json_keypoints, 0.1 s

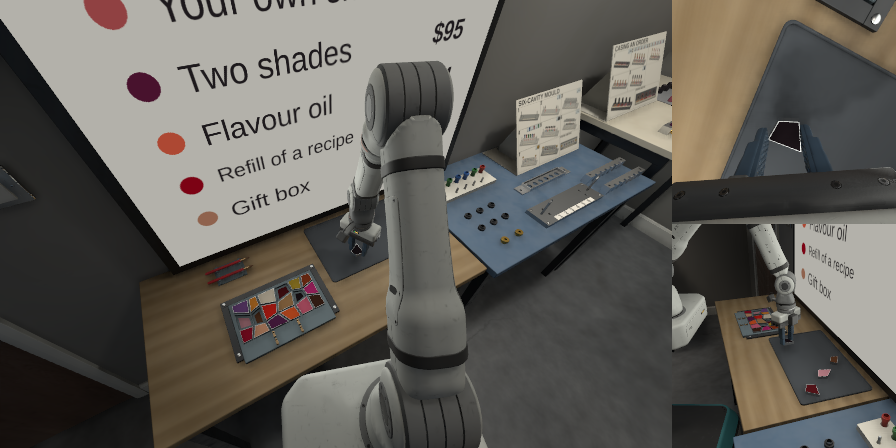R 525 -25 51, 0 0 -100, 67 74 0, 34. Base. Camera 1 136 774, 66 -11 -74, -17 -99 0
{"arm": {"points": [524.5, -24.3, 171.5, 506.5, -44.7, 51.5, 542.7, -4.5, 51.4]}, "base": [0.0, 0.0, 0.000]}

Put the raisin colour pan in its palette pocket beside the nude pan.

{"arm": {"points": [511.8, -0.7, 180.4, 508.1, -10.3, 60.4, 515.9, 8.5, 60.4]}, "base": [0.1, 0.0, 0.000]}
